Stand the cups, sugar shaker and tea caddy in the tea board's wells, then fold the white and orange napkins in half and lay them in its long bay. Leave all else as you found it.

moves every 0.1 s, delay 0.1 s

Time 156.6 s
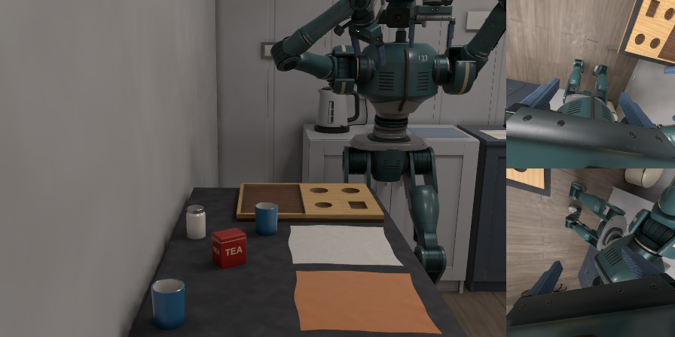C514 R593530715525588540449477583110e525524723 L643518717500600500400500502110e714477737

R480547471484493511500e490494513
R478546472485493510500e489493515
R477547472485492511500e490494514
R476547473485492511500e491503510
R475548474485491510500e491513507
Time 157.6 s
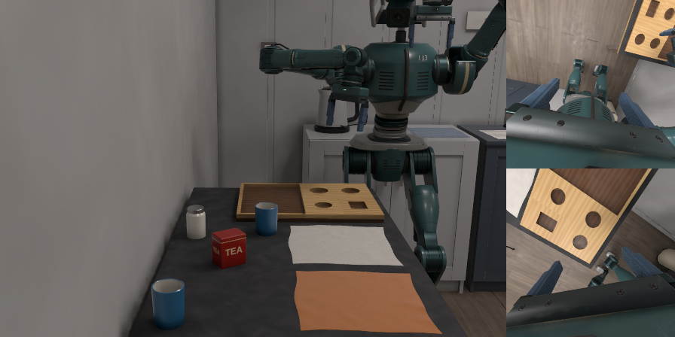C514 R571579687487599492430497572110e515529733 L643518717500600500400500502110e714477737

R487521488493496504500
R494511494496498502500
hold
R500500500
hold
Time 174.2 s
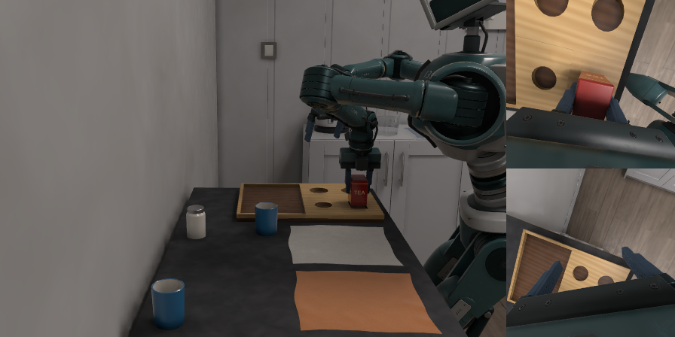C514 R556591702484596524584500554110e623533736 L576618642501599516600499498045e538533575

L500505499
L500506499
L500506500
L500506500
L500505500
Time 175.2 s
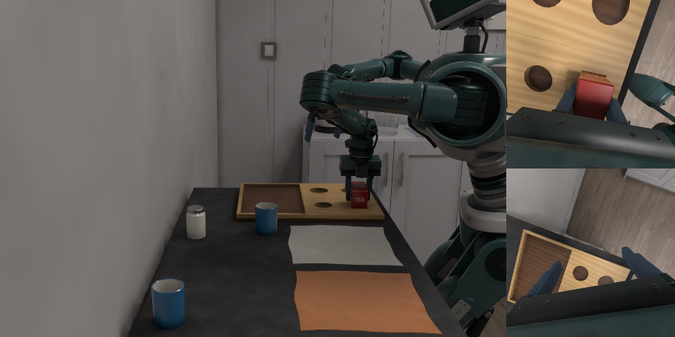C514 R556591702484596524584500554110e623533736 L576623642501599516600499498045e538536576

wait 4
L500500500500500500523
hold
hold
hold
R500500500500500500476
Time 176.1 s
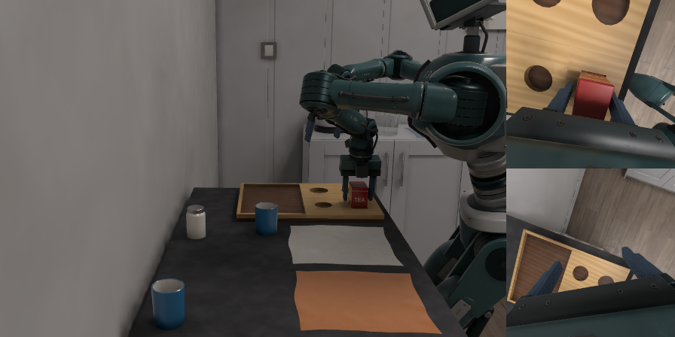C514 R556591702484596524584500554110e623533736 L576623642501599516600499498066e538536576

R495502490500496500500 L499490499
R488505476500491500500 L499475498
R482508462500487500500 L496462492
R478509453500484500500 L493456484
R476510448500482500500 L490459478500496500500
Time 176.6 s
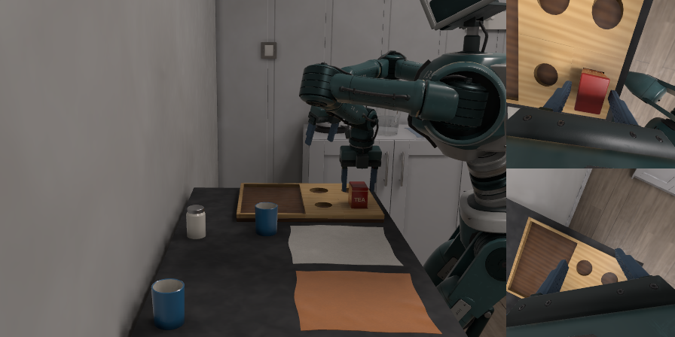C514 R553592695482596523579500561087e615534733 L576616641501599516600499498068e538531572

R476510449500481500500 L489469474499492499500
R476510448500481500500e461501474 L488479473498487499500
R476510448500481500500e463501472 L488487474498483499500
R476510447500481501500 L487492473497481499500
R477510448500482501500 L486494471497481498500
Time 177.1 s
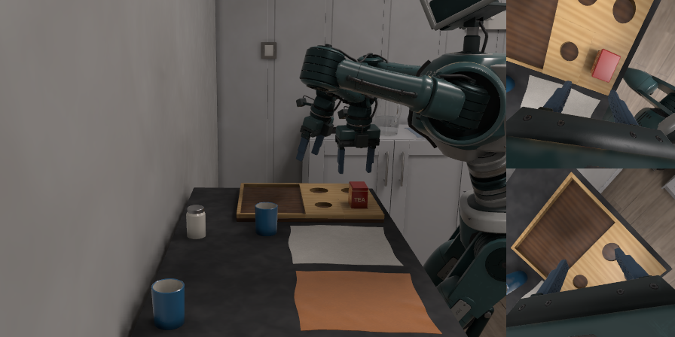C514 R540598665475596515551500586086e593535719 L570598627500599515599498516068e537521555

R477510449499482500500 L485497467498481498500
R477510449499481500500 L483499463498481499500e505496460
R476510448500481500500 L482500462497480499500
R477510448500482500500 L483500464497480499500
R477510448500481500500 L484500465498481499500
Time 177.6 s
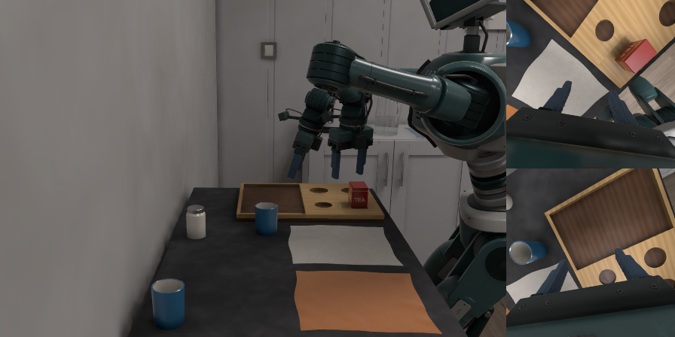C514 R528604637472596506520500598086e578539700 L562597609498600510587497550068e540519536

R477510449500481501500 L485500467498481499500
R478510450499482501500 L484501463497481498500
R480509454499483501500 L481501458497481498500e520505456
R483508461500486500500 L479501453498481499500e527506452
R486506469500489500500 L479501451498481499500
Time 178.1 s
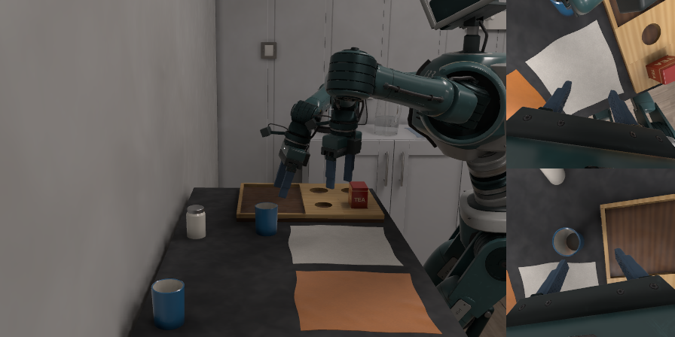C514 R517609610471596496486500599086e570544677 L553597589498600505564497577068e548521514

R492503482500494501500 L481501455498483499500
L482502460497484499500
R499500500 L486502470497487499500
L490501479498490500500
L494500488499494500500
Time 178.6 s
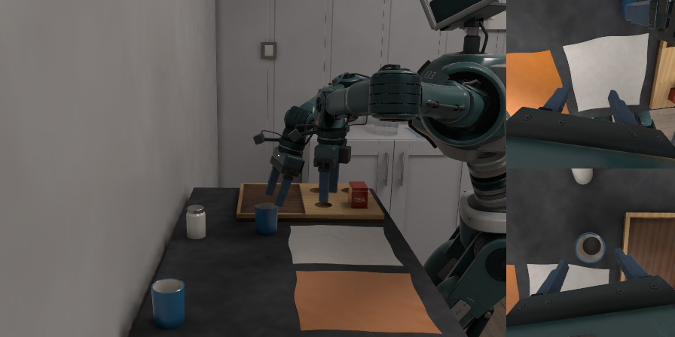C514 R513611602471595493476500597086e569546668 L544598566500600501537499593068e562528495

L498500495
hold
hold
R496511500500499499500
R492522499
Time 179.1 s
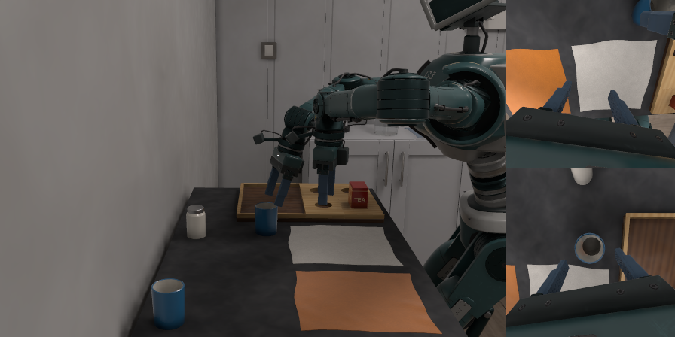C514 R513611602471595493476500597086e569546668 L543598563500600500532500595068e565529493

R489528498
R489526498
R490523498
R492518499
R496510499
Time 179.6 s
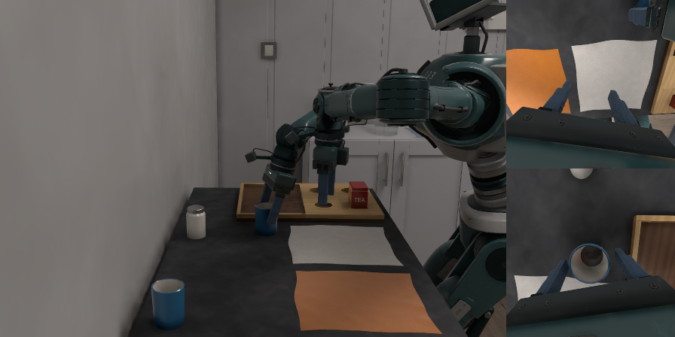C514 R508623601472596493475500597086e569554661 L543598563500600500532500595068e565529493

hold
R500500500
hold
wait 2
R500500500500500500464
hold
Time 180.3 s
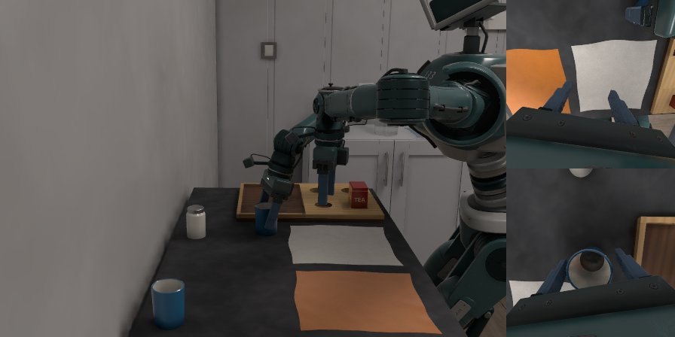C514 R507626600472596493475500597086e570555660 L543598563500600500532500595068e565529493

hold
hold
hold
hold
hold
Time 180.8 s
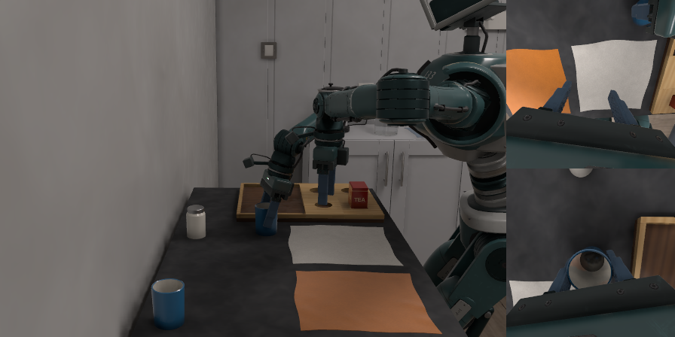C514 R507626600472596493475500597058e570555660 L543598563500600500532500595068e565529493

hold
R504494504500502500500
R510484512500506500500
R517473521500509500500
R523467527499511500500
R526469531500513500500
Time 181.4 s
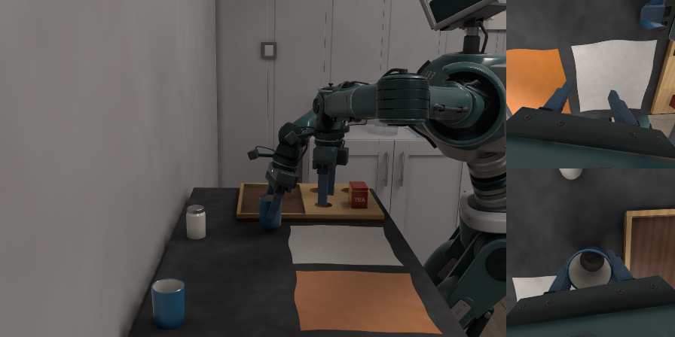C514 R511620605471596495482500598058e569551667 L543598563500600500532500595068e565529493

R527477532500515499500
R528487532500517499500
R530494535500519500500
R533498538500519500500
R534500540500519500500
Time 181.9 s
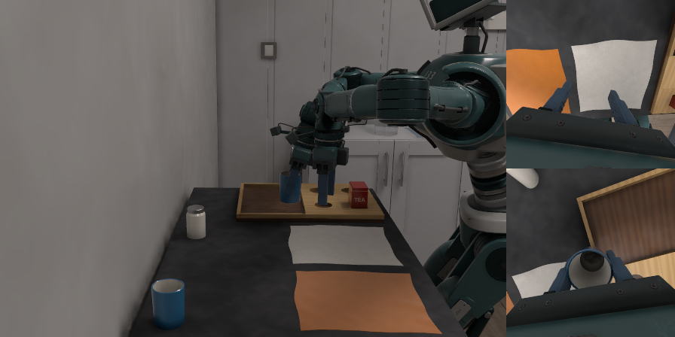C514 R526610622471596503511501599058e573542688 L543598563500600500532500595068e565529493

R535501540500520499500
R534501539500520499500
R532502537500519499500
R531503535500519500500
R532504536501519500500
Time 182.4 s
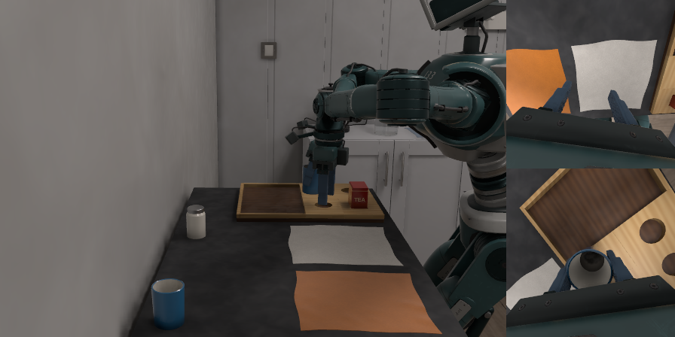C514 R543610643474596512544501590058e582541706 L543598563500600500532500595068e565529493

R534505539501519499500
R537506541500518499500
R537507541500518500500
R536508540500518500500
R534509538500517500500
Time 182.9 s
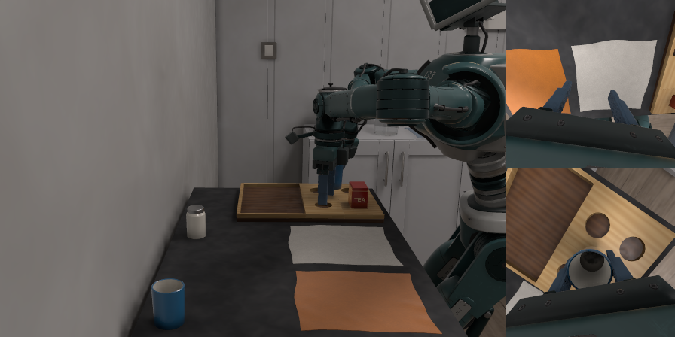C514 R561613664479596520572501570058e596543722 L543598563500600500532500595068e565529493

R530508532500515499500
R523506525501512499500
R515503516501508500500
R506501507
hold
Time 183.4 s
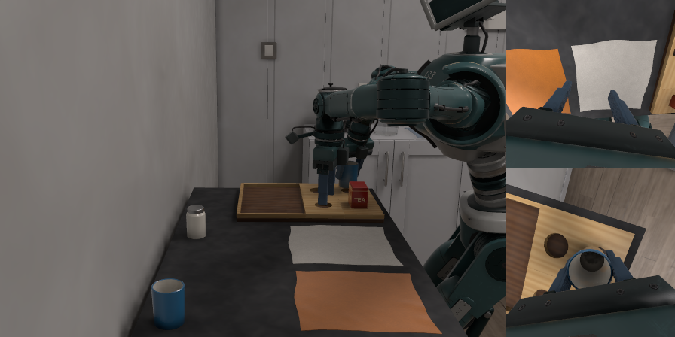C514 R575616679485596525587500550058e612545732 L543598563500600500532500595068e565529493

hold
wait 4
R501501499
R502502498500500499500
R503503497
R504503497499500499500
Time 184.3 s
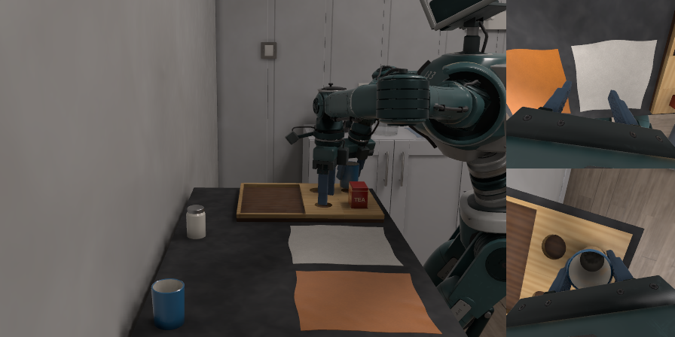C514 R575617679486596525587500550058e612545732 L543598563500600500532500595068e565529493

R503504498499500499500
R502505499
R501506499
R500505499
R499505500
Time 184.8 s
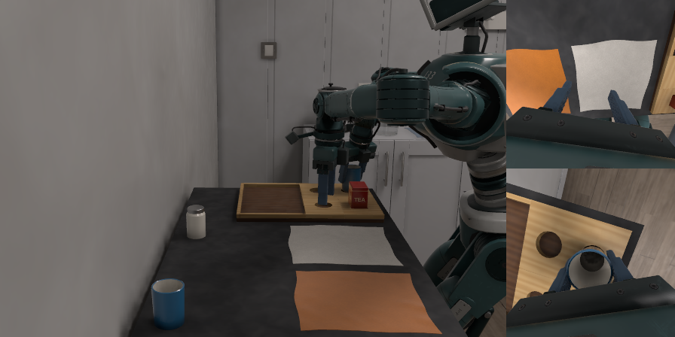C514 R577619678487596525587499550058e612547732 L543598563500600500532500595068e565529493

R500505500
R500506500
R500506500
R500506500
R500505500
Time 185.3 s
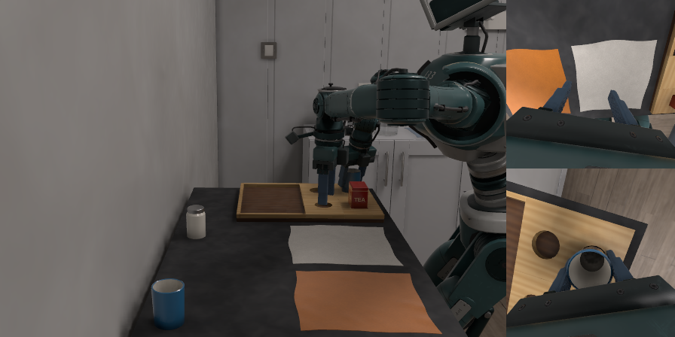C514 R577622678487596525587499550058e611548731 L543598563500600500532500595068e565529493

R500500500
hold
hold
hold
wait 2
R500500500500500500524
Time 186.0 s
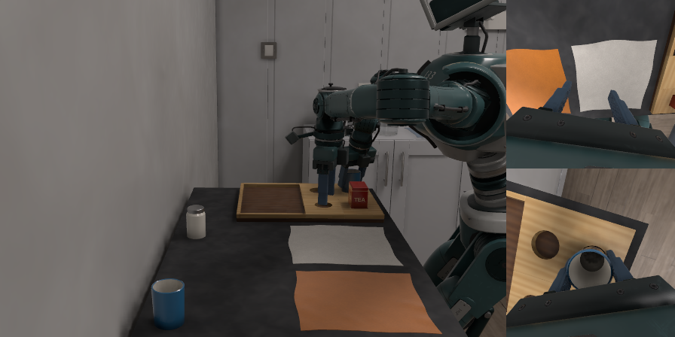C514 R577623678487596525587499550058e611549731 L543598563500600500532500595068e565529493

hold
hold
hold
hold
hold
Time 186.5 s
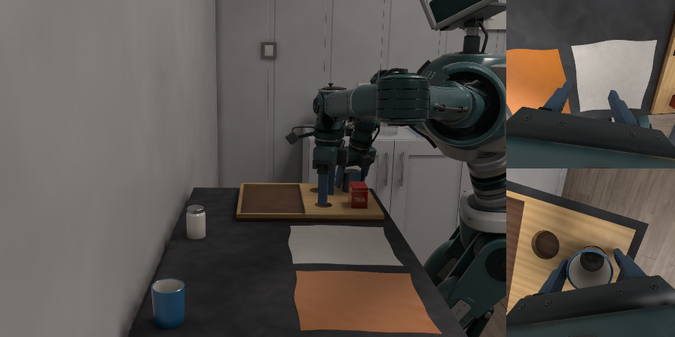C514 R577623678487596525587499550082e611549731 L543598563500600500532500595068e565529493

R500494502 L496501496500499501518
R498481507499500499500 L486503486500496502500
R498468515497500498500 L475504476500492504500
R501461524496500498500 L466506468500489506500
R508463533494500497500 L463506465499488507500
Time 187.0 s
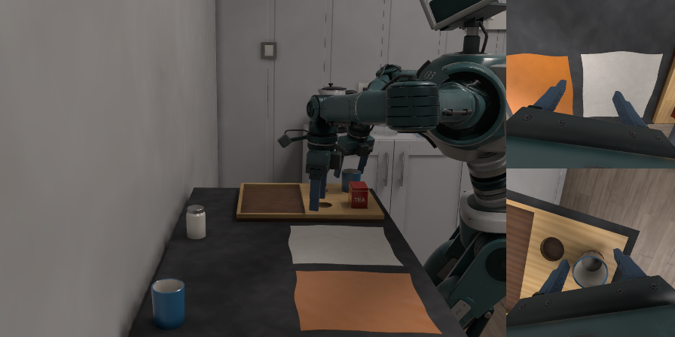C514 R576613683489597522587499550082e616544734 L536599556496600500524501597086e568532490

R516471540491500495500 L461506462499488507500
R521479544489500494500 L460506462499488507500
R522485544490500495500 L460506462500488507500
R521488540492500495500 L459506462500487508500
R517490531494500496500 L459505462499487508500
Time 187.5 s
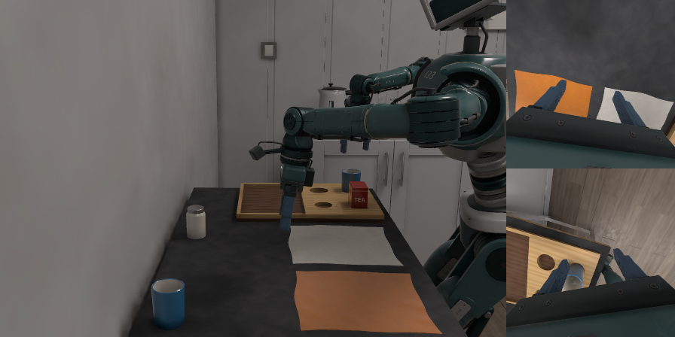C514 R584600704497600505587500550082e647539740 L515603535484599496502504600086e575536485

R511494521495500497500 L460505461499487508500
R505497510 L460505461499487507500
L460505462500488507500
L460506463500488508500
L460507462499488508500
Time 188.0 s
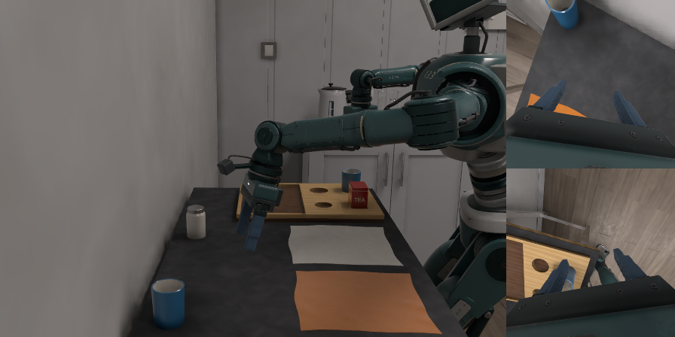C514 R588598711500600499587500550082e658540739 L494606514473596490478504597086e575537485

L460507462499487507500
L461507464500488507500e482497513
L463507466500489507500e479497515
R500500501 L467505470499490507500
L474505476499492505500
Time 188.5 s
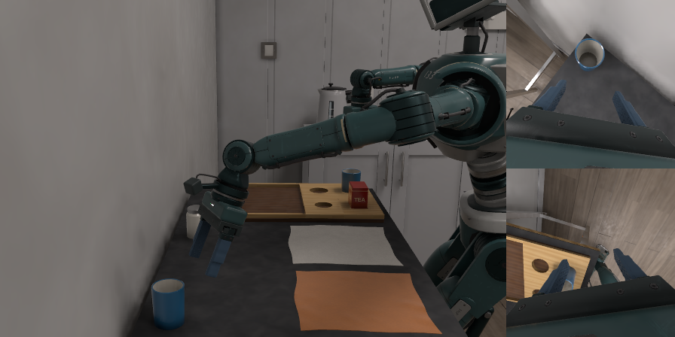C514 R588598711500600500587500550082e658540739 L475610494465592482457502590086e566537490

L481504484500494504500
hold
L497500499
hold
hold
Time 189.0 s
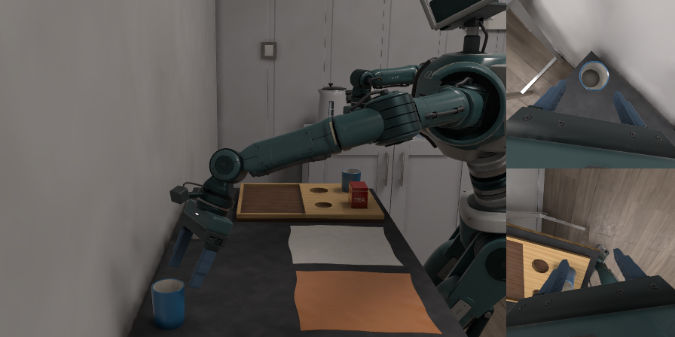C514 R588598712500600500587500550082e658540739 L469611488462590479451500587086e561538495

hold
L493510498
L485519496
L482525495
L483525494
L486523493
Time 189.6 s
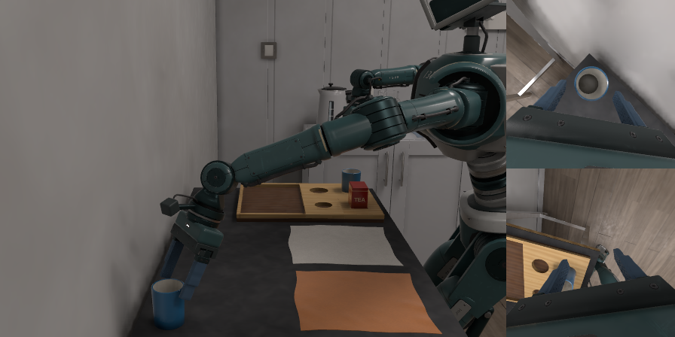C514 R588598712500600500587500550082e658540739 L464618486462590479451500587086e555542500

L489519494
L493511497
hold
hold
hold
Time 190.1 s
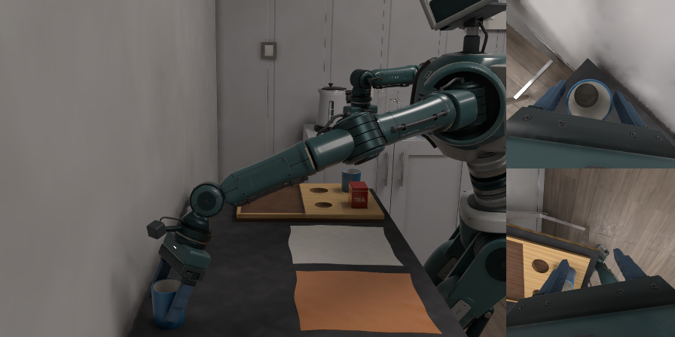C514 R588598712500600500587500550082e658540739 L459626484462590479451500587086e549549509

L500500499500500500464
hold
hold
hold
hold
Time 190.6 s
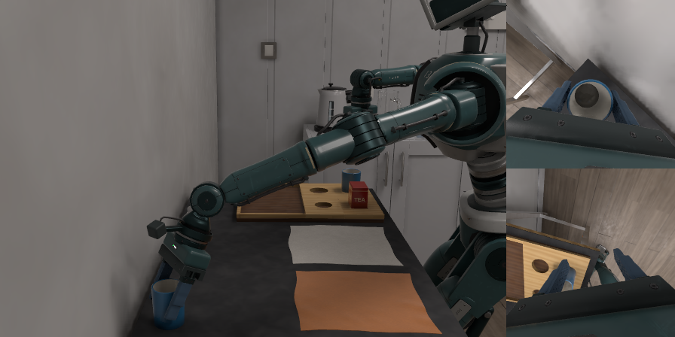C514 R588598712500600500587500550082e658540739 L459626484462590479451500587070e549549509

hold
L501499503
L506493513499502500500
L512486525499505500490
L518480537500507500500
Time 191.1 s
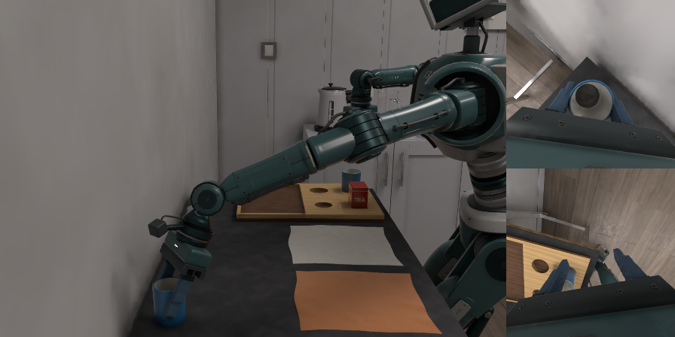C514 R588598712500600500587500550082e658540739 L460625486462590479452501588058e550547506

L522478543501508500500
L524479547501508500500
L524483548500507499500
L524485549500506499500e507489494
L524487551500507499500e504490497
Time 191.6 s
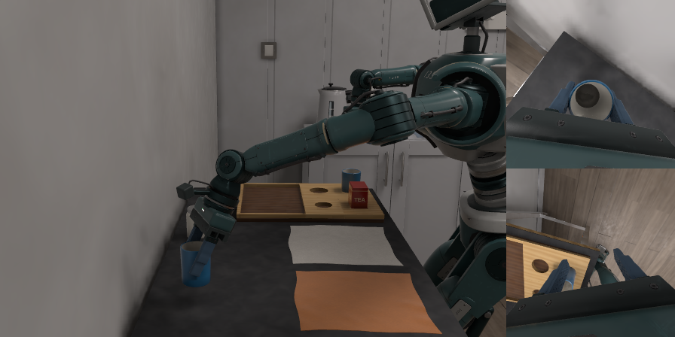C514 R588598712500600500587500550082e658540739 L471615508459590484464500593058e560538496

R500500500 L525491550500510500500e504494497
L524493550500513500500e500497500
L525496551500514499500e497497503
L525498552500513499500e493497507
L525500553500511500500e491496509
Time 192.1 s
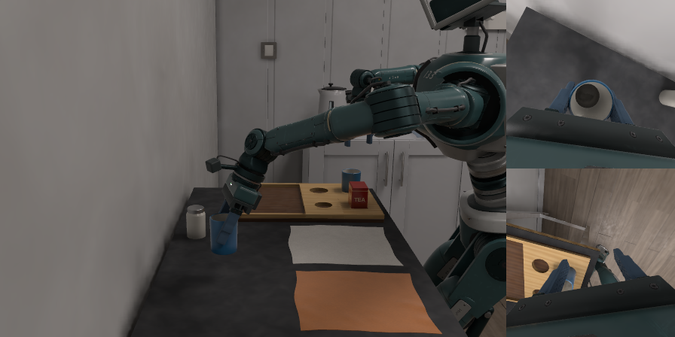C514 R588598712500600500587500550082e658540739 L482610533457590491480500598058e561534495

L525499552500510500500e487497514
L525500551500510500500e486495516
L526501551500510500500
L525500550500510500500
L525500552500510499500
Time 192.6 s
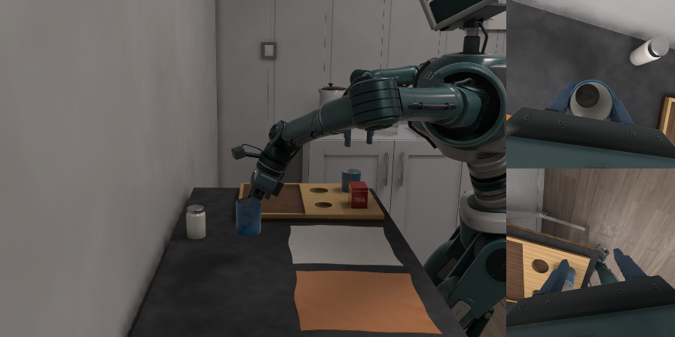C514 R588598712500600500587500550082e658540739 L496610564456590500502501600058e554532503

L525501551500510499500
L525500551500510500500e481495533
L526500551500510500500e482495535
L525500551500511500500e484497536
L525502551500511500500e485500540
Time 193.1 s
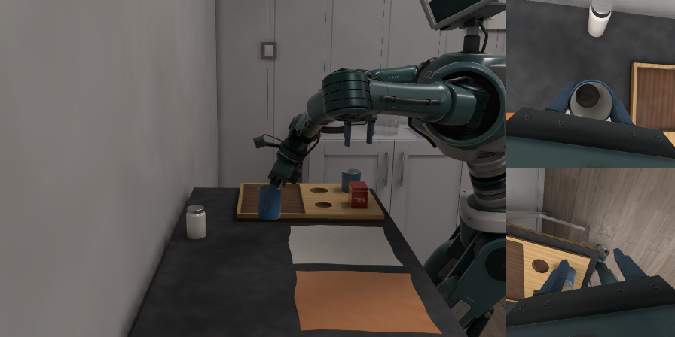C514 R588598712500600500587500550082e658540739 L509610592457590508520501598058e543530519

L526501551500511500500
L526502551500511500500
L526503551501510500500
L525503551501509500500
L525503550500509500500
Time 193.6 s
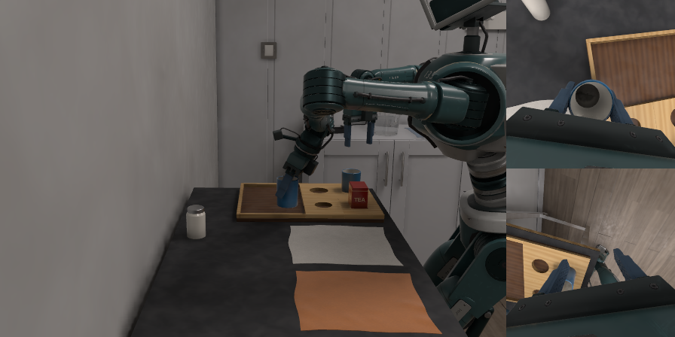C514 R588598712500600500587500550082e658540739 L522611619460590516539501592058e536532542

L526504551500509500500
L526504551500509500500e504504548
L526505551500510499500
L526505551500510499500
L525505550501510500500
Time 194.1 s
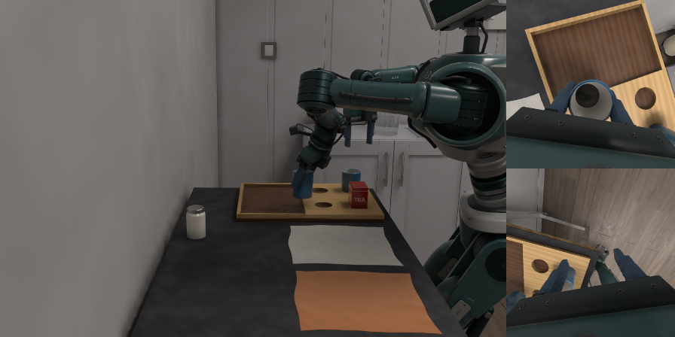C514 R588598712500600500587500550082e658540739 L533613644463590522552501585058e536535567

L525505549501510501500
L524505547500510500500
L522503543500509500500
L518503534501507500500
L512502524501505500500
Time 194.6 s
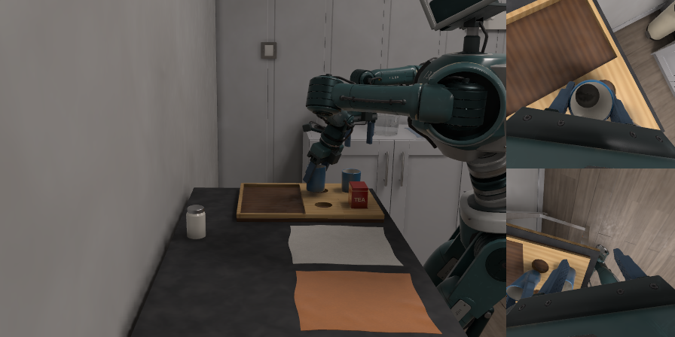C514 R588598712500600500587500550082e658540739 L547616673468591528568501574058e544540590

L505501512
L502500503
hold
hold
hold
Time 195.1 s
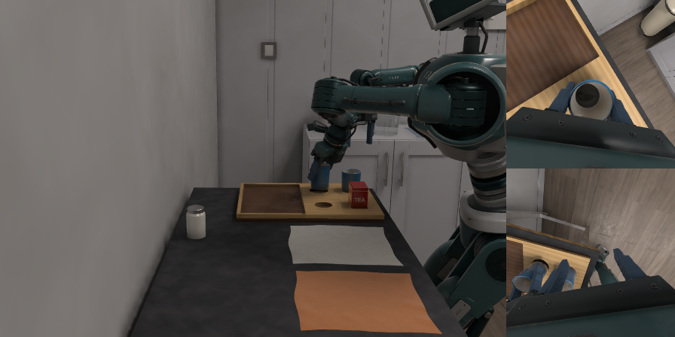C514 R588598712500600500587500550082e658540739 L550617679470590531571500571058e547542594

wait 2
L499500501
L497501502501500500500
L497503502
L498505501
L499505500
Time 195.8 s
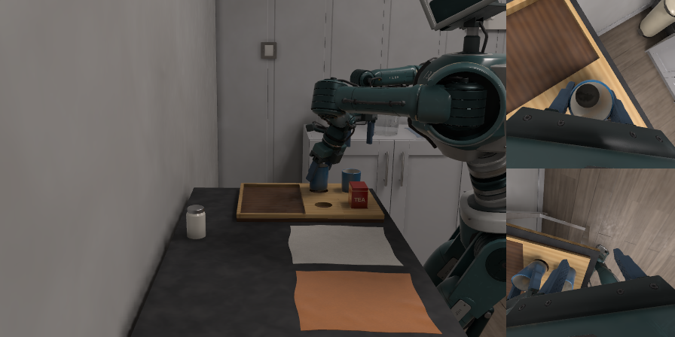C514 R588598712500600500587500550082e658540739 L549618680470590531571499571058e547542594

L500505500
L500505500
L501506500
L501506500
L500506500
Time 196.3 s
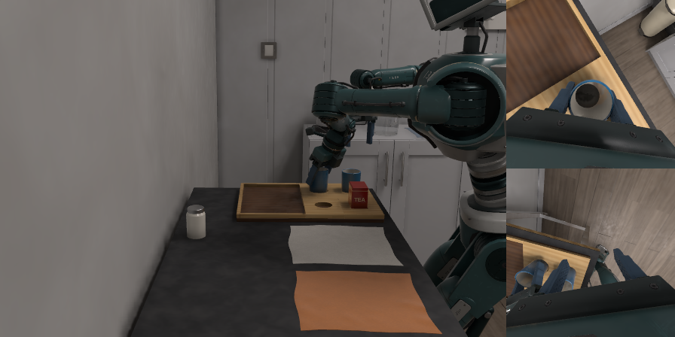C514 R588598712500600500587500550082e658540739 L549621680470590531571499571058e547544595

L500506500
L500505500
L500500500
hold
hold
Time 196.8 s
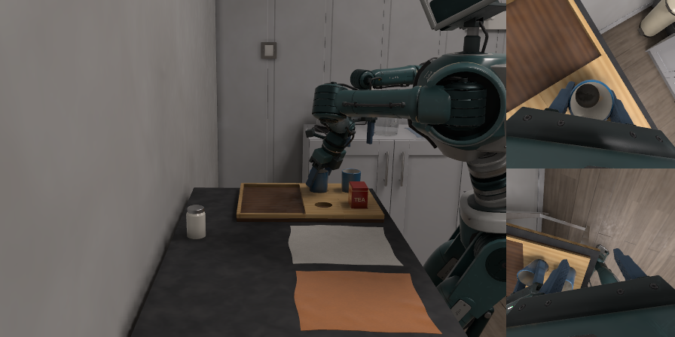C514 R588598712500600500587500550082e658540739 L549622680470590531571499571058e547545595

hold
hold
hold
L500500500500500499524
hold
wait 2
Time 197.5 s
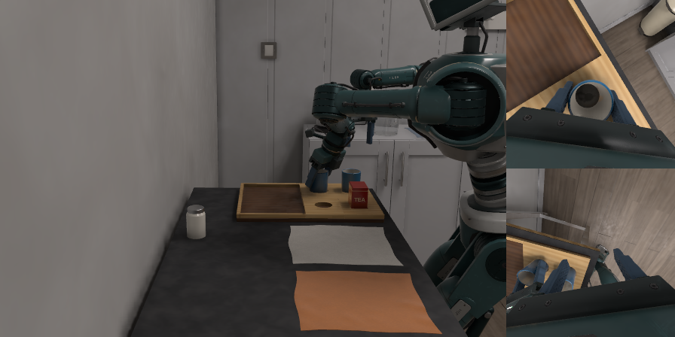C514 R588598712500600500587500550082e658540739 L549622680470590531571499571068e547545595

hold
hold
L500493500
L500478500
L498463497
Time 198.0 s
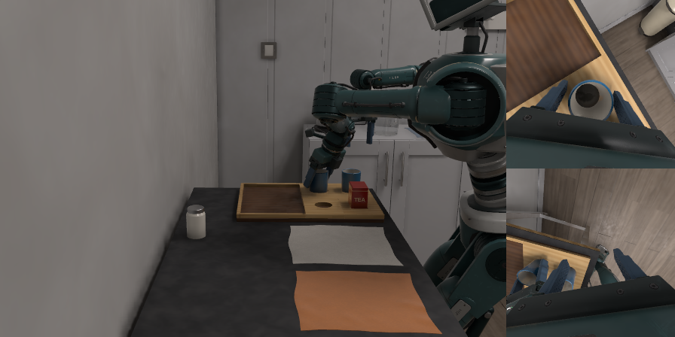C514 R588598712500600500587500550082e658540739 L549622680470590531571499571082e547545595

L493454493
L484459484500498500500
L473472473499492499500
L465488464499488498493
L461497460499488498500
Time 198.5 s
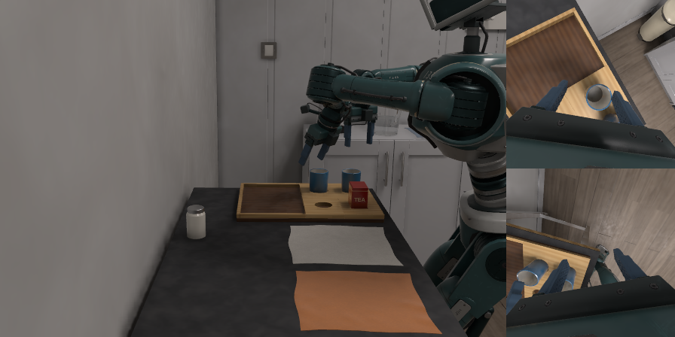C514 R588598712500600500587500550082e658540739 L544603675470590531569499572082e543533586

L460500458499489498500
L459501458499489498500
L459500459499489498500
L459500458498489498500
L460501458498489498500
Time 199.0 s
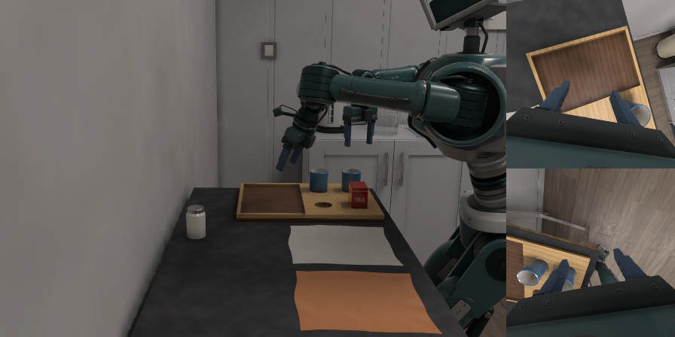C514 R588598712500600500587500550082e658540739 L522601651467592522550497587075e536531566

L460502458499488498500
L460503458499487497500
L459504458499487497500
L460504459498488498500
L461505459499490499500
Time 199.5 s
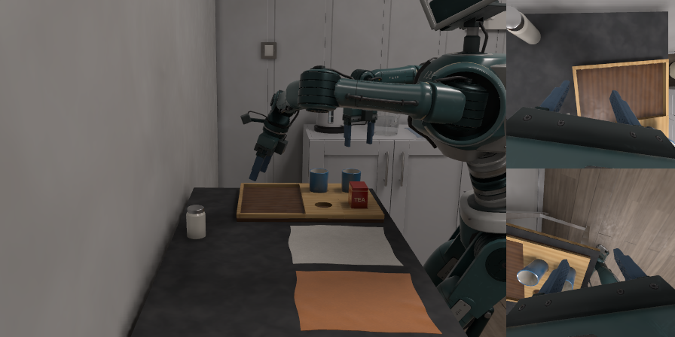C514 R588598712500600500587500550082e658540739 L501602627468594512529497596075e535532550

L460506459499491499500
L460508459499491498500
L461509460499490498500
L464509462499490499500
L468508467499492499500
